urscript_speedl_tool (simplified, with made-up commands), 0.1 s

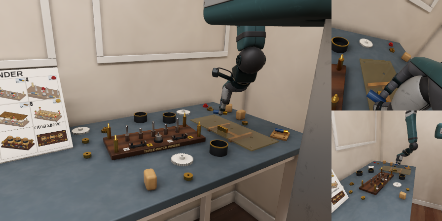R 203 263 826, -23 97 8, 19 -3 98, 2, tips 16 34 124, 16 57 125, 7 45 63. Base. Camera 385, 0 31 95, 100 -1 0

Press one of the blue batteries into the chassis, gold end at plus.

speedl(in_tool([0.216, -0.053, 0.056, 0.09, 0.15, -0.52]), a=5)
rq_move(255)
set_thumb([0.000, 0.000, 0.000])
set_index([0.000, 0.000, 0.000])
set_middle([0.000, 0.000, 0.000])
set_base([0.000, 0.000, 0.00])
